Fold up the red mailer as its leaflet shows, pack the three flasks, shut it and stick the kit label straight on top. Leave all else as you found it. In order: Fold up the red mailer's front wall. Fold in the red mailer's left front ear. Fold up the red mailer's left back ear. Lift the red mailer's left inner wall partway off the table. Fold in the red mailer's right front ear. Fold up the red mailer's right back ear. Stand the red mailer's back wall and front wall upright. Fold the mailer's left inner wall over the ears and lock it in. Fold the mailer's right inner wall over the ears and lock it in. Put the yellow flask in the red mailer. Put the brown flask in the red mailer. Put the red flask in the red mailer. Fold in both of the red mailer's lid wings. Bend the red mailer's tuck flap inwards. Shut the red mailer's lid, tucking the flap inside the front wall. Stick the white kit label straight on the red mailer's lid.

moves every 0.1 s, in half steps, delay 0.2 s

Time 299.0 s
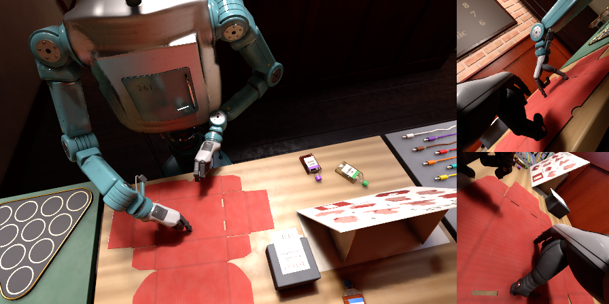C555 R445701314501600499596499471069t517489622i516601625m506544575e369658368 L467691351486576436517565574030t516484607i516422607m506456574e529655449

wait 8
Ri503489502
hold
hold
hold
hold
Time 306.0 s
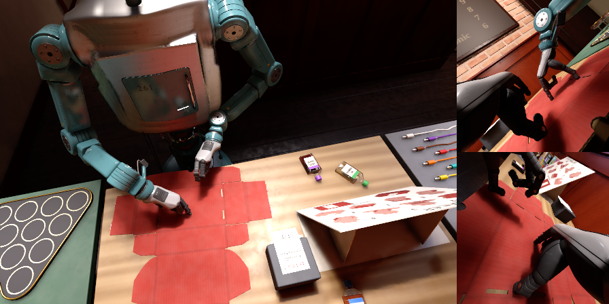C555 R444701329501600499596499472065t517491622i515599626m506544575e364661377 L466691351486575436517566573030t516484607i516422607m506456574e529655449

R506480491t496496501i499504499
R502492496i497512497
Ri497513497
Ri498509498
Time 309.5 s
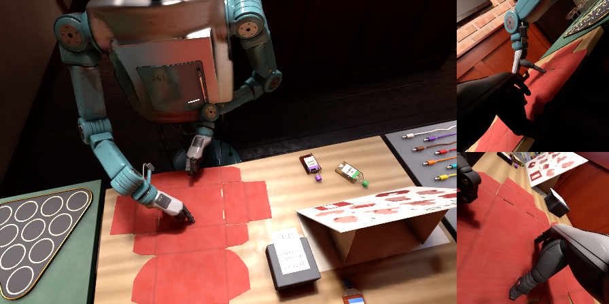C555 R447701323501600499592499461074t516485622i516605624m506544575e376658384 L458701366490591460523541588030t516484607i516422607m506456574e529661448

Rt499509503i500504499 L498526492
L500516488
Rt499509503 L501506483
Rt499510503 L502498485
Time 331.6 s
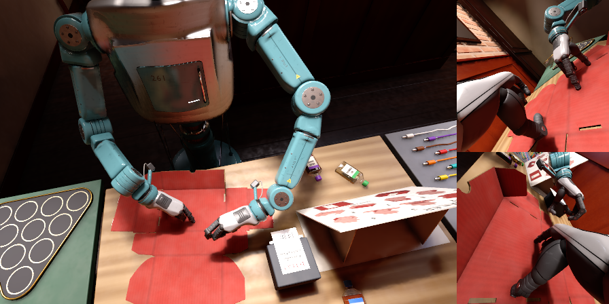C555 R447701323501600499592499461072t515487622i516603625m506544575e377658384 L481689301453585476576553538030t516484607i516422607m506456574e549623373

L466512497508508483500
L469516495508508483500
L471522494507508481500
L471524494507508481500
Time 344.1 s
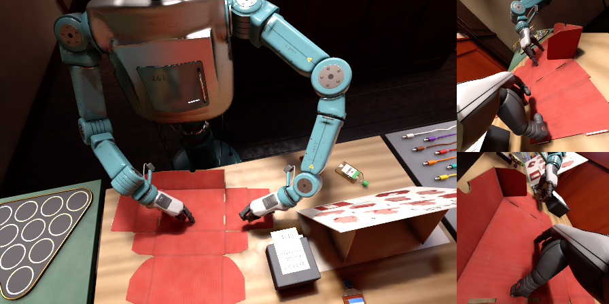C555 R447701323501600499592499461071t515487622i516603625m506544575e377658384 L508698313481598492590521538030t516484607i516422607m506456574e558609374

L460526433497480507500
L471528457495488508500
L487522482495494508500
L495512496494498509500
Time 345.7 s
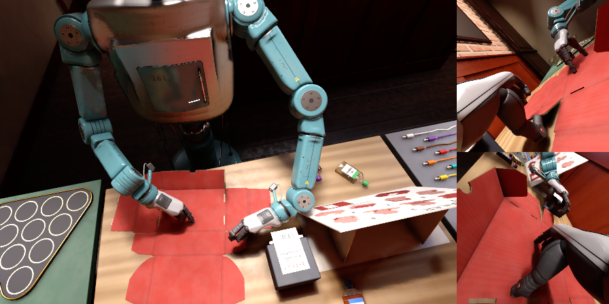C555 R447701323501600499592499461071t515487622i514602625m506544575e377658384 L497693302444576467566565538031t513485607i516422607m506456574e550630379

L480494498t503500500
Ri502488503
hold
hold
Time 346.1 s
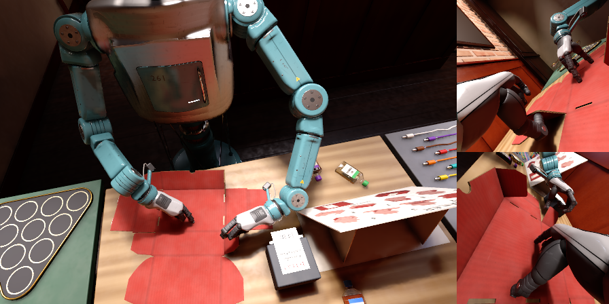C555 R447701323501600499592498461071t515487622i515602625m506544575e377658384 L492690302442574467565567537031t517484607i516422607m506456574e551630379

hold
hold
Lt499500500
hold
Ri502488502
hold
Ri503488503
Ri503488503
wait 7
Lt499499499
hold
hold
hold
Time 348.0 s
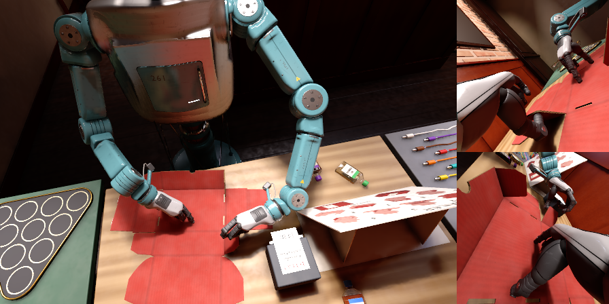C555 R447701323501600499592498461071t515487622i516602625m506544575e377658384 L492690302442574467565567537030t516484607i516422607m506456574e551630379

Lt500501500
hold
hold
Rt497506501
hold
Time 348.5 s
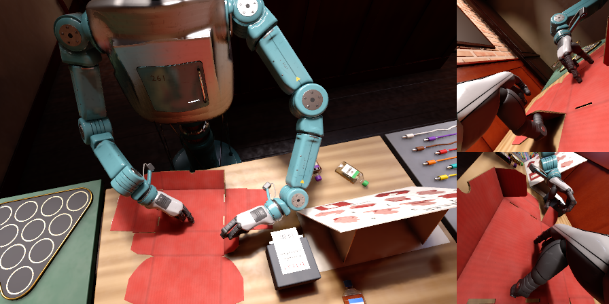C555 R447701323501600499592498461071t515487622i516602625m506544575e377658384 L492690302442574467565567537030t515484607i516422607m506456574e551630379

hold
hold
Lt501500500
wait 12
Ri502488502
hold
hold
hold
Ri502488503
Lt499500500
hold
hold
hold
hold
Rt497506501 Lt501500500
hold
Rt496506501
L486498497502500496500
L464494494507502489500
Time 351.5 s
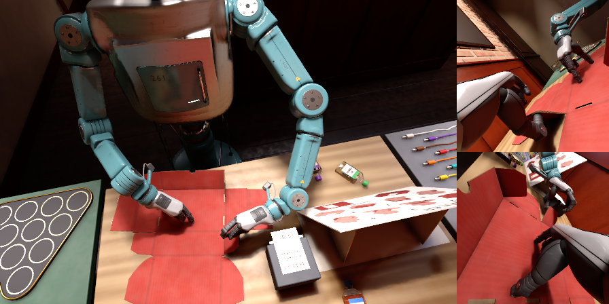C555 R447701323501600499592498461071t515487622i515601625m506544575e377658384 L492690302442574467565567537031t516485607i516422607m506456574e551630379

L446492493510504482500
L442492493512508481500
L450498495510510482500
L457504495507508481500
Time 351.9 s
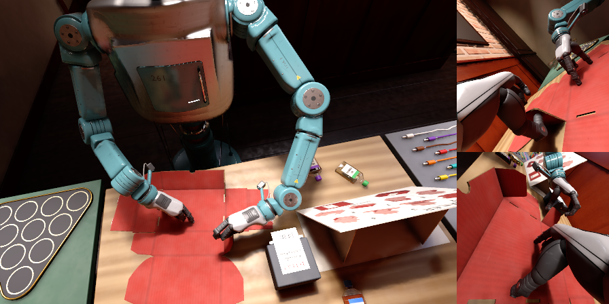C555 R447701323501600499592498461071t515487622i515601625m506544575e377658384 L483689301449582473572557538031t516485607i516422607m506456574e550625375

L465508496507508481500
L465510496508508483500
L466514495508508483500
L469520495508508483500t500499499
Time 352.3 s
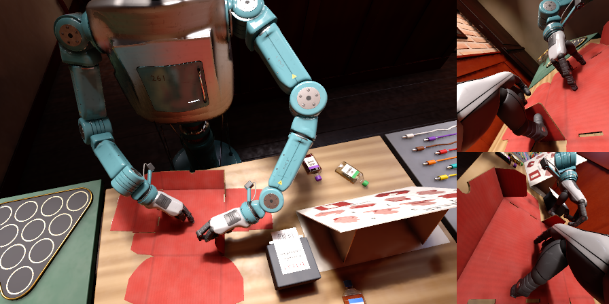C555 R447701323501600499592498461071t515487622i515601625m506544575e377658384 L476690301458588480581547537031t516485607i516422607m506456574e544619368

L472522496507506481500
Rt497506501 L470524497507506481500
L470532497510508478500
L470546497511510472500
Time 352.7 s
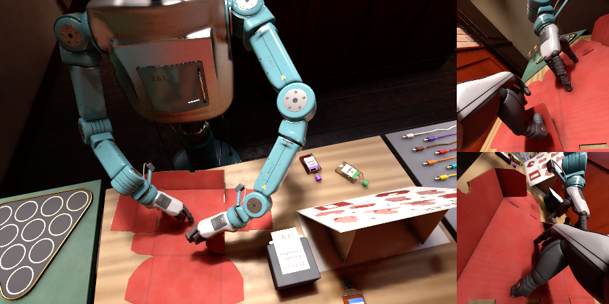C555 R447701323501600499592498461071t515487622i515601625m506544575e377658384 L469694301470595488588532534030t516484607i516422607m506456574e535616362

L476544496508508474500t500501500
Rt497507501 L486532497504504484500
L496520498
hold
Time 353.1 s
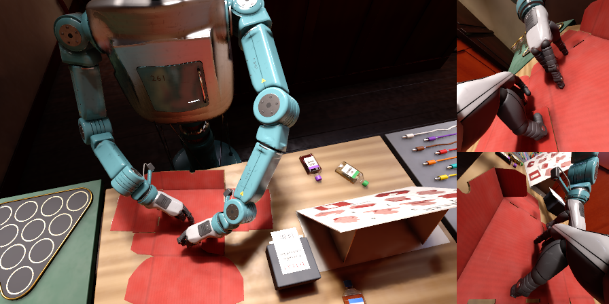C555 R447701323501600499592498461071t515487622i515602625m506544575e377658384 L465702301486599495594515531030t516484607i516422607m506456574e522615357

hold
L497516499501500502500t499502500
L513494502500502507500t499502501
L534458503495506519500t498503501
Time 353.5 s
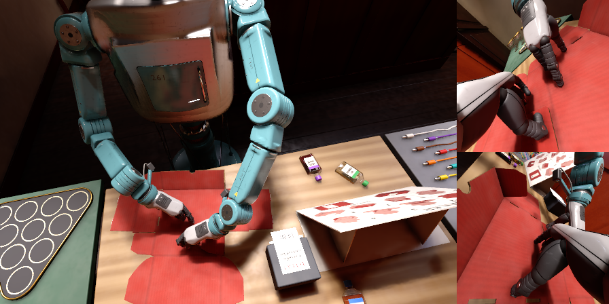C555 R447701323501600499592499461071t515487622i515602625m506544575e377658384 L465702301487599495594513531029t517483607i516422607m506456574e521614357

L562438507495510522500
Rt497507501 L584450515497516518500t500501500
L586476534499516510500t501499500
L577492554501512502500
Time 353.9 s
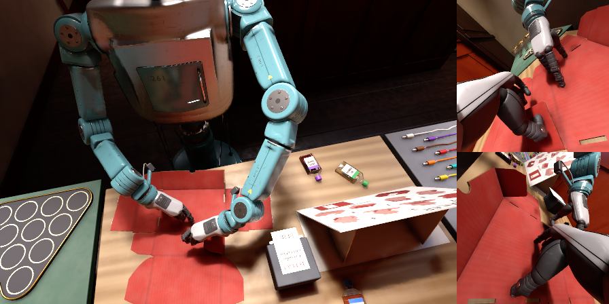C555 R447701323501600499592499461071t515487622i515602625m506544575e377658384 L477692303476597494594525523032t515486607i516422607m506456574e536611360

L572502564502508496500
L575510562503506493500
L580516555502504492500
L585520547502504492500
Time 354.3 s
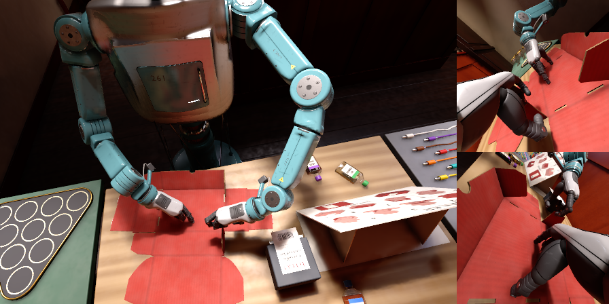C555 R447701323501600499592499461071t515487622i515602625m506544575e377658384 L493691316476597495596524517031t516485607i516422607m506456574e552606368

L589524542503504493500
L590524541503504493500
L581532537502502492500
L563544530501502495500
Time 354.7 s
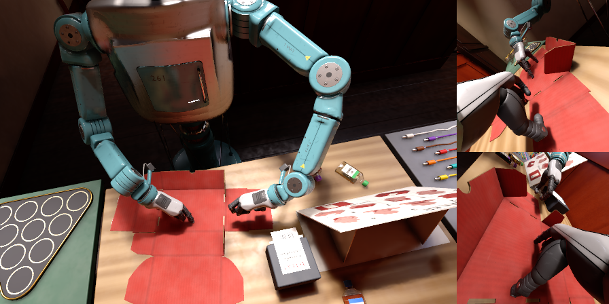C555 R447701323501600499592499461071t515487622i515602625m506544575e377658384 L512696326482598497597519515031t516485607i516422607m506456574e562605376

L541540517502502496500
L518522506
hold
hold
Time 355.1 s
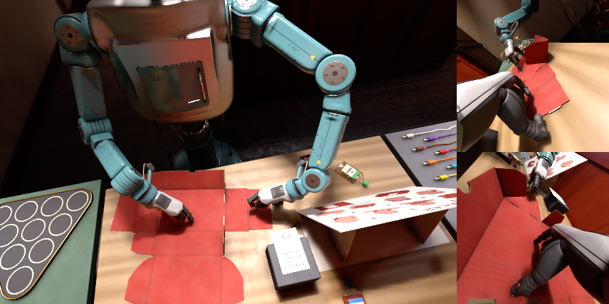C555 R447701323501600499592498461071t515487622i515602625m506544575e377658384 L522702331484599498598516514031t516485607i516422607m506456574e563609380

hold
hold
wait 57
R495496508t499515503i500488502
R496460509t500514503i500491501
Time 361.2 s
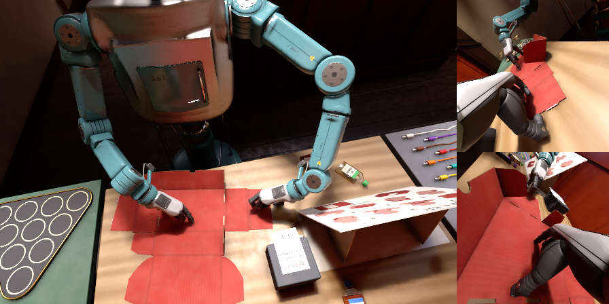C555 R447701323501600499592499461071t515487622i515602625m506544575e377658384 L521703331485599498598516514031t516485607i516422607m506456574e563609379

R517436516498494501500t501510502i499495500
R538430524497488502500t501505500i499500499
R552438532495486503500i500498499
R557442533494486501500t500502498i500497498e526490477 L500502500499500503500
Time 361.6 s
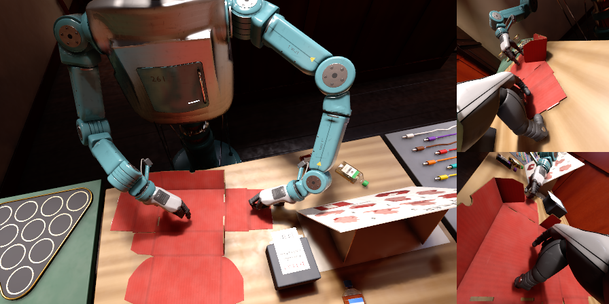C555 R450690326500600498594500465052t515502625i515592626m506544575e377657382 L521702330485599498598516514031t516485607i516422607m506456574e563608379

R558444535494486501500t500504495i500496496e516480465 L503500501498500513500
R561450535492484502500t500505493i500495493e514472454 L507496500496500521500
R570470535489478502500t500504493i500495492e529478464 L507496500495500526500
R580488531488474503500t500504492i500496492 L506496499496500528500
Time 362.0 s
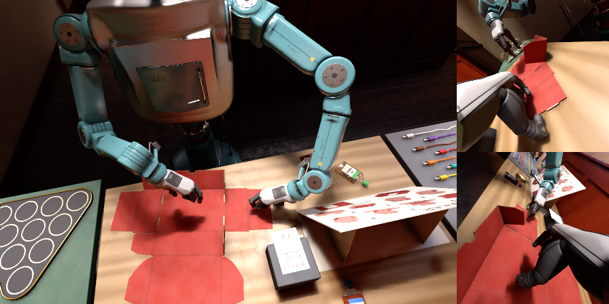C555 R462678333498600493597500475043t515507620i515586622m506544575e381653375 L522702330477597497596524514031t516485607i516422607m506456574e564611381

R583498529487474501500t500505491i500496492 L507496500496500528500
R582502527487474501500t500506492i500496493 L505496501495500526500
R572522522488480500500t501506494i501496494 L503498501499500517500
R558540514493488500500i501496497
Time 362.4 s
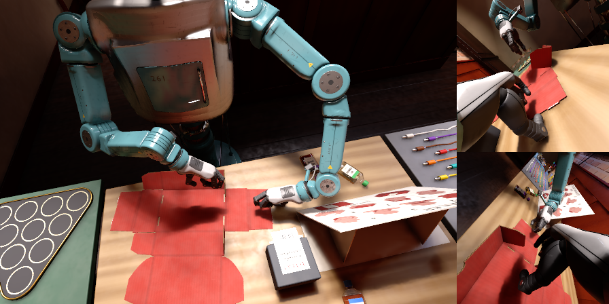C555 R478677339499599484600500492035t515512611i515581612m506544575e393651371 L522701330460591494590541513031t516485607i516422607m506456574e562619383

R531544509497494499500t501504498i501496498 L500502500500500500500
R511538503t500505499i500496500
R500536500t500505500i500495500
R499534498t500504500i500495500 Lt500500499
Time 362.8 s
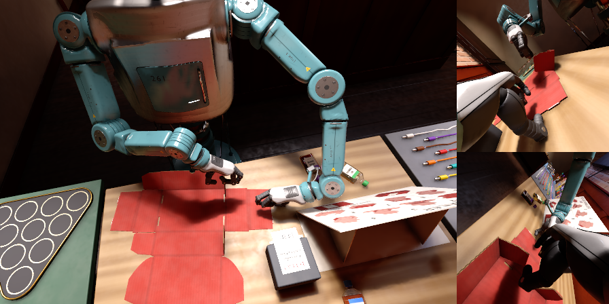C555 R488684341500598479600500500027t516518607i516576608m506544575e398652373 L522700330455589493588545512031t516485607i516422607m506456574e561620383

R500522500i501495500
Ri501495500
Rt501501500i501495500
Rt501503500i501495500
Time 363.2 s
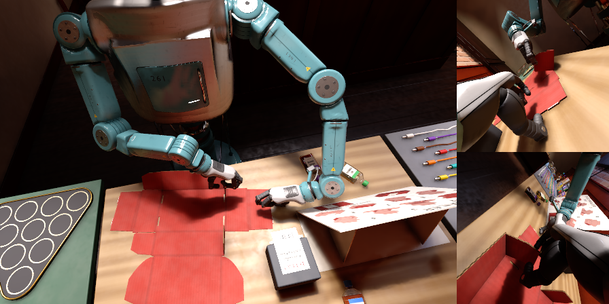C555 R488689341500598479600500500019t516523607i517569608m506544574e398653374 L523700330455589493588545512030t516484607i516422607m506456574e561620383

Rt500504500i500495500
Rt500504500i500495500
Rt500504500i500495500
Rt501503500i501495500
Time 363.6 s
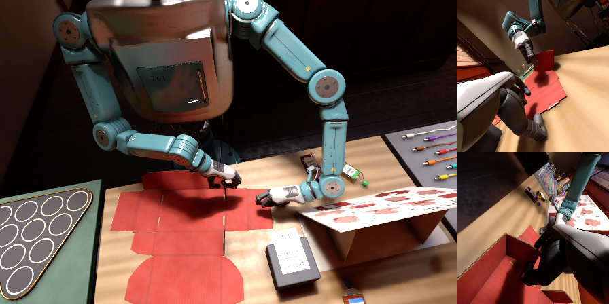C555 R488689341500598479600500500012t517526607i518563608m506544574e398653374 L523700330455589493588545512030t516484607i516422607m506456574e561620383

Rt501503500i501495500
Rt501504500i501495500
Rt500504500i500495500
Rt500504500i500495500
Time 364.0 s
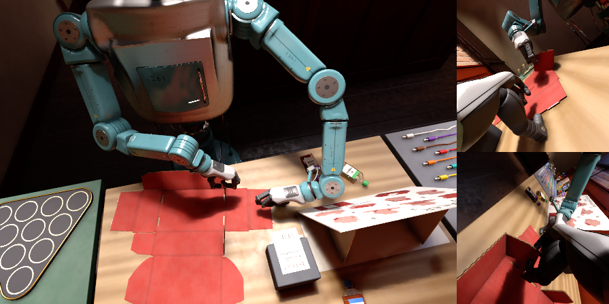C555 R488689341500598479600500500006t518530607i519558608m506544574e398653374 L523701330455589493588545512030t516484607i516422607m506456574e561620383

Rt500504500i501495500
Rt500504499i501496499 Lt500501500
Rt500504499
Rt500504500
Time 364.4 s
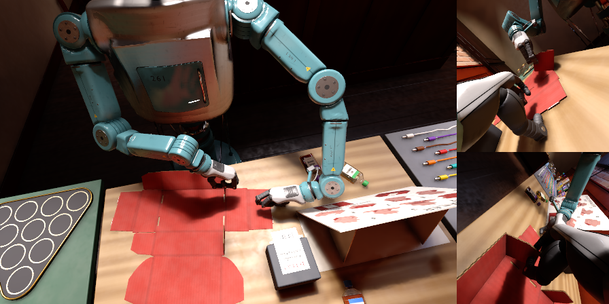C555 R488689341500598479600500500000t518535607i519553608m506544574e398653374 L523701330455589493588545512030t516484607i516422607m506456574e561620383

Rt500502498i500496498m500500499
Rt500505496i501493496m500500497
Rt501508494i502490493
Ri502491494m500500497
Rt501510495i502490494m500500497
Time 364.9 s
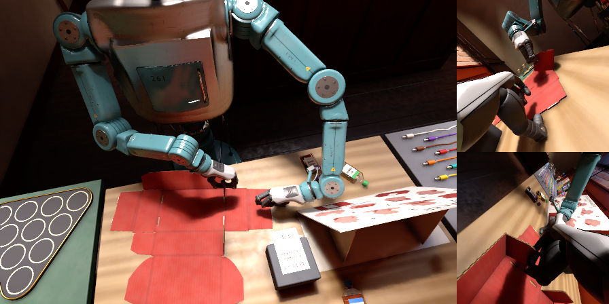C555 R488689341500598479600500500000t518537606i519551607m506544572e398653374 L522701330455589493588545512031t516485607i516422607m506456574e561620383

Rm500500497
Rm500500497
Rm500500497
L498500501
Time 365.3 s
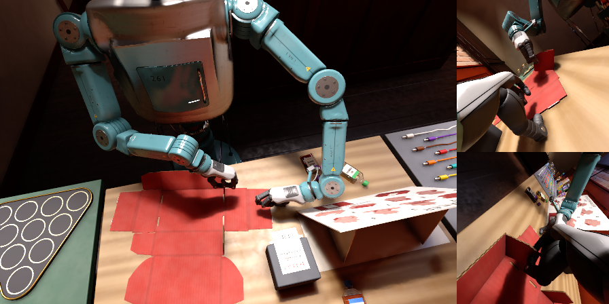C555 R488689341500598479600500500000t518536606i519550608m506544567e398653374 L522701330455589493588545512031t516485607i516422607m506456574e561620383

Rm500500497
hold
Rm500500497
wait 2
R500490500
R500480500
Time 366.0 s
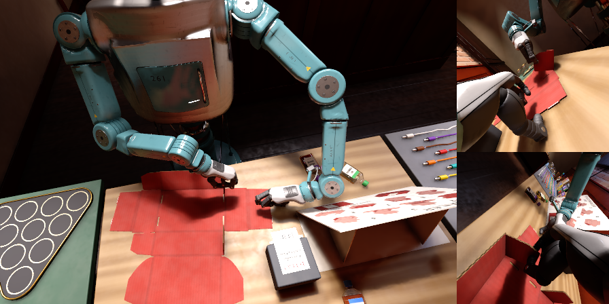C555 R488689341500598479600500500000t518536606i519550608m506544563e398653374 L522700330455589493588545512031t516485607i516422607m506456574e561620383

R500474500 Lt500499500
R500476500
R500484500
hold
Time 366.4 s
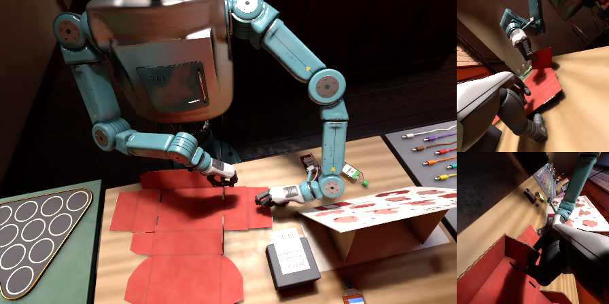C555 R488685341500598479600500500000t518536606i519550608m506544563e398652373 L522700330455589493588545512031t516484607i516422607m506456574e561620383

hold
Lt501501500
L498500501
L487502501
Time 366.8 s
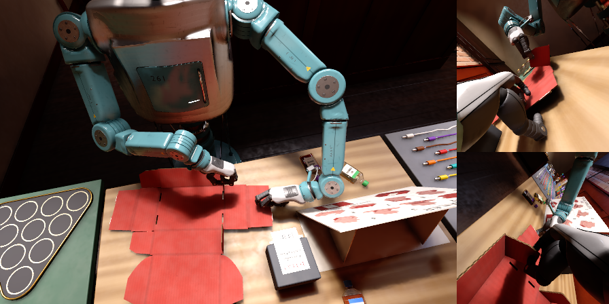C555 R488684341500598479600500500000t518536606i519550608m506544563e398652373 L522700331455589493588545512030t516484607i516422607m506456574e561620383

R500502500 L475502501
R500510500 L468502501
R500520500 L469502503
R500524500 L479502501
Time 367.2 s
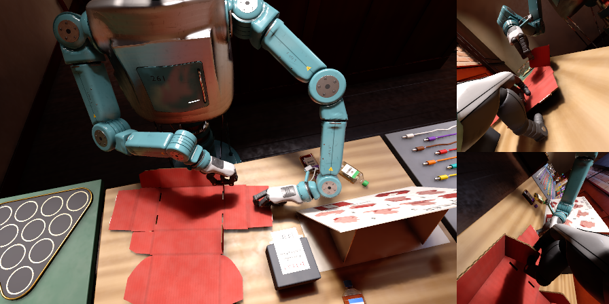C555 R488684341500598479600500500000t518536606i519550608m506544563e398652373 L519701331455589493588545512031t517485607i516422607m506456574e562619383

R500524500 Lt499500499
R500516500
hold
hold
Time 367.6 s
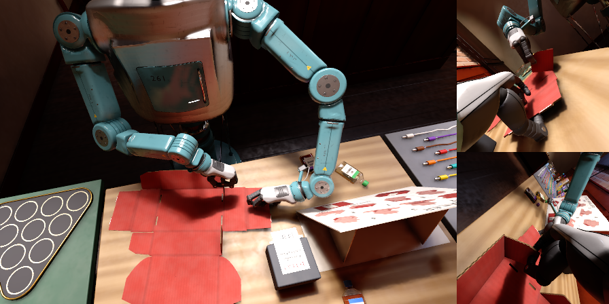C555 R488689341500598479600500500000t517537606i519550608m506544563e398653374 L516701331456589493589545512031t516485607i516422607m506456574e562619383

Rt501507496i501493495m500501499
Rt500503499i500497499m500501500
Rt500499500i499501500m500499500
Rt500498500m500499501
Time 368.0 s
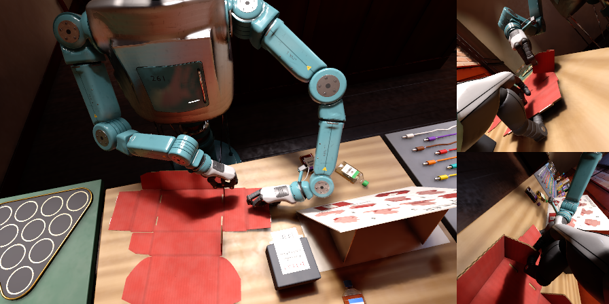C555 R488689341500598479600500500000t518537606i521550608m506545563e398653374 L515701331456589493588545513031t516484607i516422607m506456574e562619383

Rt500498500i499502500
R500500500t500497500i500503500
Rt500494501i499508500m500500502
Rt500490501i499514500m500500505
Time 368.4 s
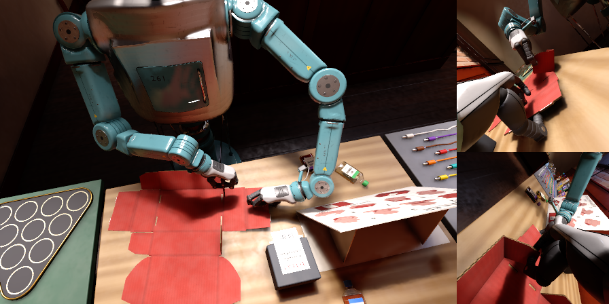C555 R488689341500598479600500500000t517535606i519552608m506544564e398653374 L515701331456589493588545513030t516484607i516422607m506456574e562619383

Rt499487501i498517500m500500506
Rt498486503i498518499m500500506
Rt497484510i497518506m500500506 Lt499500500
Rt498484515i498518514
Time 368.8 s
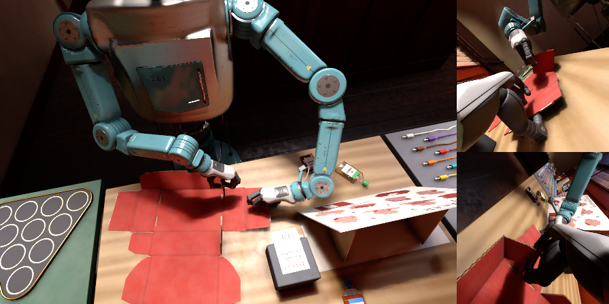C555 R488689341500598479600500500022t517520608i517570608m506544570e398653374 L515701331456589493588545513030t516484607i516422607m506456574e562619383

Rt502481513i499518516
Rt502482507i500517510 Lt500501500
Rt502483502i501512504 Lt501500500
Ri500510499
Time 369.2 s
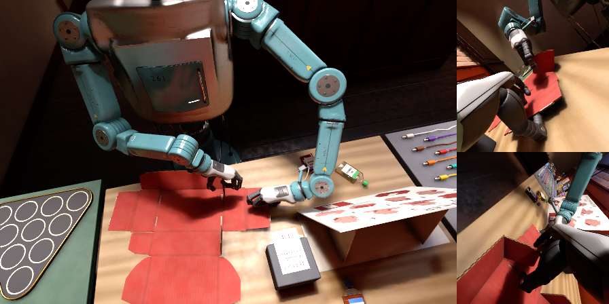C555 R488689341500598479600500500052t516501623i515592623m506544574e398653374 L515701331456589493588545513031t515484607i516422607m506456574e562619383

Rt498495499
Ri500504499
hold
hold
